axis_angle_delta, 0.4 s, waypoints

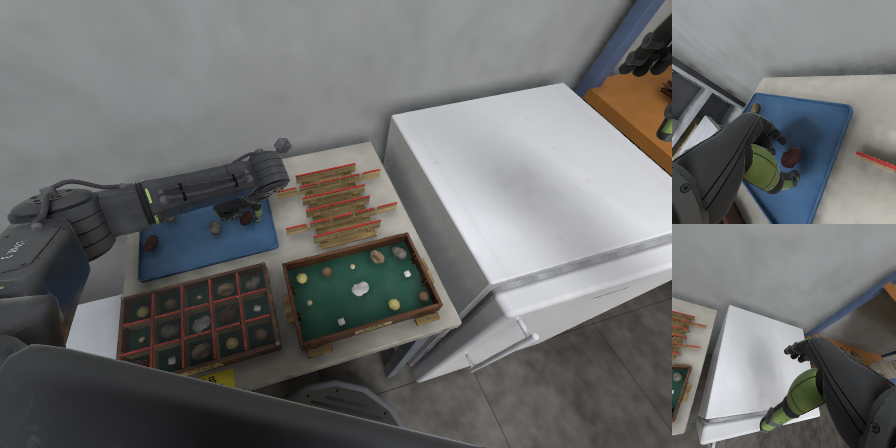R 471 -260 443, 0 0 -100, 100 0 0, 96, tips 15 -12 123, 21 106 124, 4 106 125, -13 107 122, -28 104 102. L 484 317 33, 0 0 -100, -13 -99 0, 29, tips 15 -17 125, 15 -77 126, 7 -44 74, -10 -40 66, -21 -39 59. Base. Head 12 56. Camera 93 14 658, 54 11 -83, 20 -98 0

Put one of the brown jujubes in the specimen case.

left position: 0.0 -0.1 -1.1; rotation: -0.11 -0.99 -0.01 0.1; gripper: 1.8; thumb: 0.0 -0.6 0.0; index: 0.0 1.0 0.0; middle: 0.0 0.0 0.0; ring: 0.0 0.0 0.0; little: 0.0 0.0 -0.1
base: 0.0 0.0 0.0
